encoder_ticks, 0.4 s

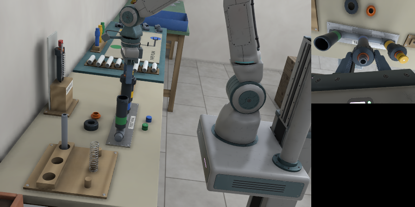R joints 1 13 -17 115 5 53 -35, 462 -118 1013, 0 0 -100, 24 -97 0, 52. Torso joints 505. Camera 390 1003 1469, -3 -90 -44, -99 -2 12
2064,2194,1853,3355,2103,2653,1654,52,505

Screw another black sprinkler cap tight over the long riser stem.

2000,2201,1777,3354,2128,2653,2181,47,505
